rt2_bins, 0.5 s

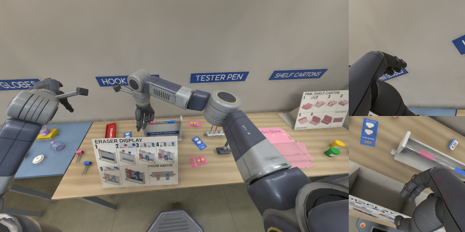R 487 131 304, -59 20 -78, 77 -14 -62, 32, tips 15 23 124, 24 71 126, 6 70 125, -10 40 66, -22 39 59. L 546 419 458, 50 31 -81, -69 -42 -59, 96, tips 15 12 123, 21 -106 124, 4 -106 125, -13 -107 122, -28 -104 102. Base. Camera 115 -4 750, 70 -6 -71, -8 -100 0

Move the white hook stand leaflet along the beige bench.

0 121 142 119 133 135 138 169 128 128 128 128 128 128 128 128 128 128 128 129 128 128 128 128 128 128 128 128 128 0 128 128 128 128 128 128 128 128 128 128 128 128 128 128 128 128 128 128
